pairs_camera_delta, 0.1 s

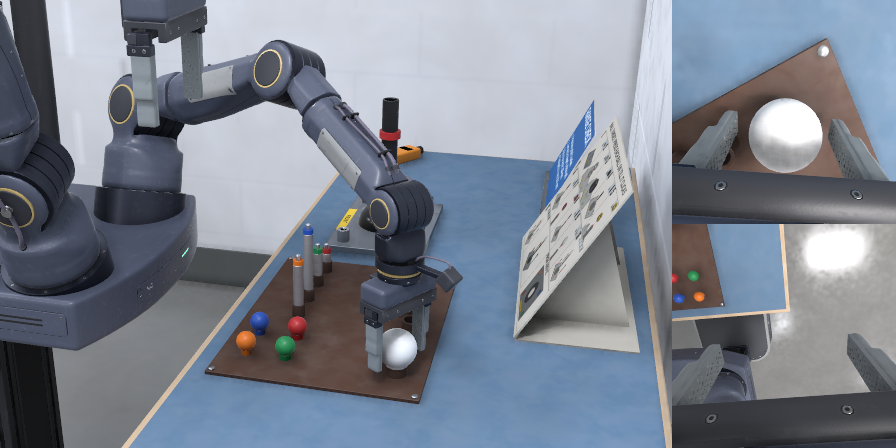R -177 -133 1010, -1 93 37, -24 36 -90, 110. L 89 185 1365, 0 93 37, -74 25 -63, 80. Base. Camera 1482, 1 -93 -37

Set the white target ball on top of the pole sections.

L: position x=+0 y=+0 z=+0 rotation rx=+0.1 ry=+0.4 rz=+0.2 grip=-34 | base forward=+0 left=+0 turn_left=+0.0
